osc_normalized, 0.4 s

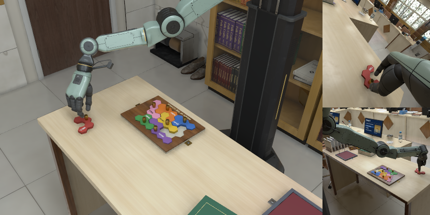R 790 -214 57, 0 0 -100, 88 47 0, 14, tips 19 33 149, 21 80 150, 8 52 89, -14 48 79. Camera 1253 882 940, -49 -62 -60, -78 63 -1

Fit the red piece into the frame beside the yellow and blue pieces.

[0.005, 0.003, -0.115, 0.000, 0.000, 0.000, 0.89, 0.001, 0.030, 0.000, 0.001, -0.030, 0.000, 0.000, 0.000, 0.000, 0.000, 0.000, 0.000]
